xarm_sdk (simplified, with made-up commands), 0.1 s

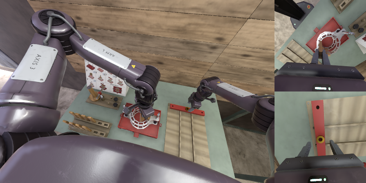R 576 -294 85, 0 0 -100, -100 -1 0, 66. L 343 42 273, 0 0 -100, 75 66 0, 11. Base. Camera 127 18 791, 56 15 -82, 26 -97 0
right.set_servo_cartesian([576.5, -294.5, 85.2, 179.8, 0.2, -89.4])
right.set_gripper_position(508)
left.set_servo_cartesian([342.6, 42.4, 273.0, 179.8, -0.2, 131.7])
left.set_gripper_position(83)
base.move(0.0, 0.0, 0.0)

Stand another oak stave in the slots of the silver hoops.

right.set_servo_cartesian([576.3, -294.8, 85.0, 179.8, 0.1, -89.4])
left.set_servo_cartesian([351.0, 20.9, 272.4, 179.9, -0.2, 134.6])
left.set_gripper_position(0)
base.move(0.1, 0.0, 0.0)
